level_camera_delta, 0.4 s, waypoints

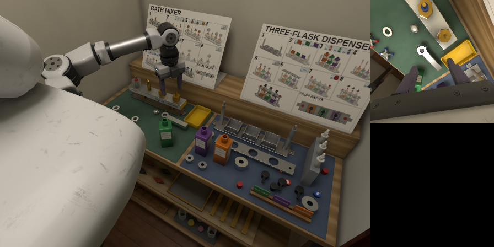R -62 500 725, 0 100 0, 84 0 53, 65. Camera 676, -1 69 72, 100 1 0

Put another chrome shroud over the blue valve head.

R620501381499477499500
